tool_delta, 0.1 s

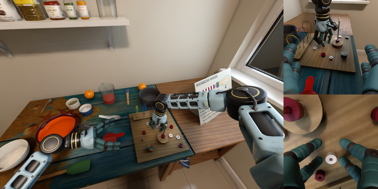R 104 600 390, 0 100 0, -96 0 29, 29, tips 19 -22 131, 19 23 131, -19 23 131, -19 -23 131. L -128 452 258, 90 26 35, 36 0 -93, 112, tips 19 66 131, 19 -66 131, -19 -66 131, -19 66 131. Base. Camera 1389, 0 65 76, 100 0 0

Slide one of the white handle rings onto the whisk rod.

R500500504500500500491t500505500i500495500m500495500r500505500 L500500500m500500500r500500500 B500500500
